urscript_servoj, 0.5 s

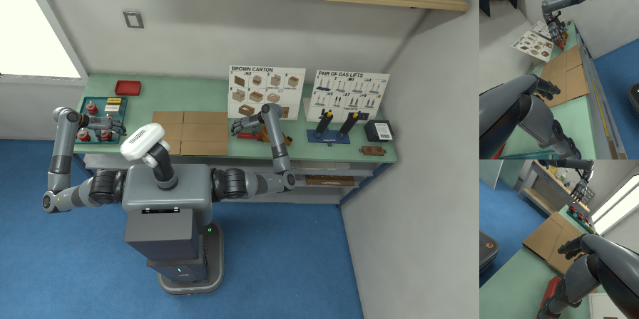R joints 12 55 3 102 103 -94 -66, 487 -314 903, 2 17 -98, 2 98 17, 96, tips 17 -13 122, 29 106 123, 6 107 125, -18 107 121. L joints -3 54 22 119 102 -94 -47, 433 340 957, 2 -13 -99, -31 94 -13, 96, tips 17 13 122, 29 -106 123, 6 -107 125, -18 -107 121. Torso joints 622. Base. Camera -324 -156 2044, 49 -10 -86, -6 -100 8
servoj([0.2067, 0.9592, 0.0533, 1.7867, 1.7997, -1.6339, -1.1561]) # right
rq_move(0) # right
set_thumb([0.017, -0.013, 0.122]) # right
set_index([0.029, 0.106, 0.123]) # right
set_middle([0.006, 0.107, 0.125]) # right
set_ring([-0.018, 0.107, 0.121]) # right
servoj([-0.0497, 0.9496, 0.3878, 2.0739, 1.7725, -1.6400, -0.8131]) # left
rq_move(0) # left
set_thumb([0.017, 0.013, 0.122]) # left
set_index([0.029, -0.106, 0.123]) # left
set_middle([0.006, -0.107, 0.125]) # left
set_ring([-0.018, -0.107, 0.121]) # left
set_torso([0.622])
set_base([0.000, 0.000, 0.0000])

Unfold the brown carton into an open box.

servoj([0.2052, 0.9594, 0.0545, 1.7880, 1.8006, -1.6339, -1.1559]) # right
set_index([0.029, 0.106, 0.124]) # right
servoj([0.1168, 0.8959, 0.1278, 1.9221, 1.7789, -1.6968, -1.1006]) # left
set_base([0.000, 0.000, -0.0001])
